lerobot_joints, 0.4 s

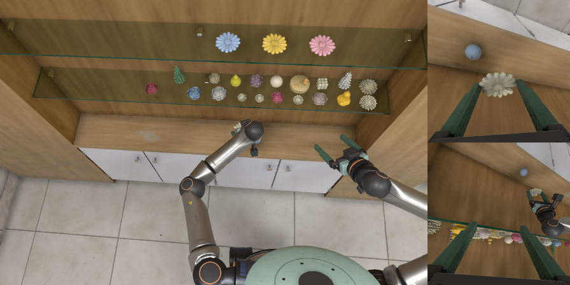R joints 141 51 -112 123 -96 52 -124, 478 -114 401, 74 36 -58, -43 90 0, 80. L joints 77 22 -70 73 -131 92 -112, 619 170 150, 40 18 -90, -39 92 2, 68. Torso joints 161. Camera 15 156 1480, 38 9 -92, 8 -99 -6
{"right_j1.pos": 141.4, "right_j2.pos": 51.0, "right_j3.pos": -112.1, "right_j4.pos": 123.5, "right_j5.pos": -96.4, "right_j6.pos": 51.6, "right_j7.pos": -124.1, "right_grip.pos": 100, "left_j1.pos": 76.6, "left_j2.pos": 21.6, "left_j3.pos": -69.9, "left_j4.pos": 73.0, "left_j5.pos": -131.4, "left_j6.pos": 91.7, "left_j7.pos": -112.2, "left_grip.pos": 85, "t1.pos": 161.4}

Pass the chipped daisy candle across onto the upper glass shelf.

{"right_j1.pos": 141.4, "right_j2.pos": 51.0, "right_j3.pos": -112.1, "right_j4.pos": 123.5, "right_j5.pos": -96.4, "right_j6.pos": 51.7, "right_j7.pos": -124.1, "right_grip.pos": 100, "left_j1.pos": 80.0, "left_j2.pos": 23.6, "left_j3.pos": -68.3, "left_j4.pos": 86.0, "left_j5.pos": -124.5, "left_j6.pos": 95.5, "left_j7.pos": -120.1, "left_grip.pos": 77, "t1.pos": 161.4}
